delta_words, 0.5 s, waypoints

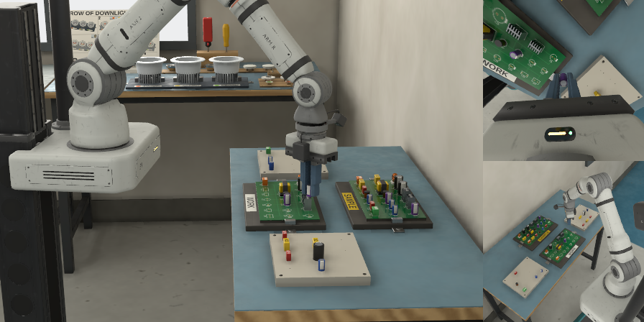R 148 583 1679, 0 100 -1, 71 -1 -70, 14. Base. Camera 680, 0 29 96, 100 1 0

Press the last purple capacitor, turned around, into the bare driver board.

R right 1 down 13 away 30 ccw 42 close 14 B500500500
